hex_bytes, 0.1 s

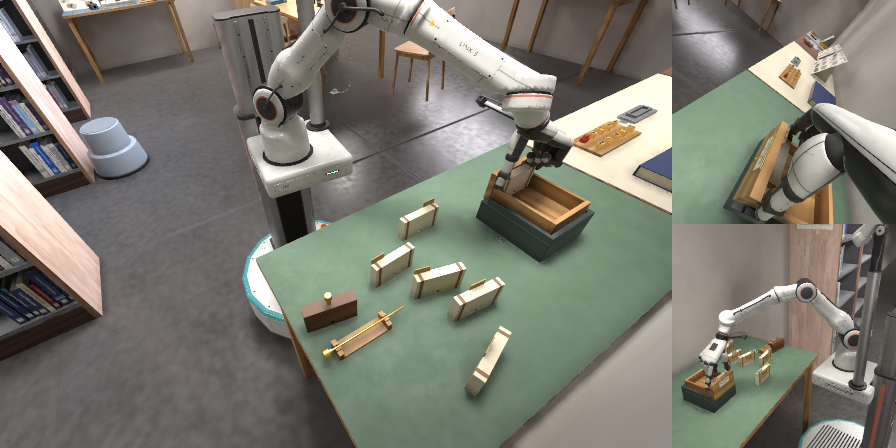R 478 544 725, 0 100 -1, 86 0 50, 95, tips 21 -13 176, 21 144 178, 9 62 104, -14 58 92, -30 55 83. Base. Camera 1492, -4 70 71, 100 6 0

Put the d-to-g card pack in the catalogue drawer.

7FE8047CF8008008004FE800800800800800800800800800800800800800800800800800800
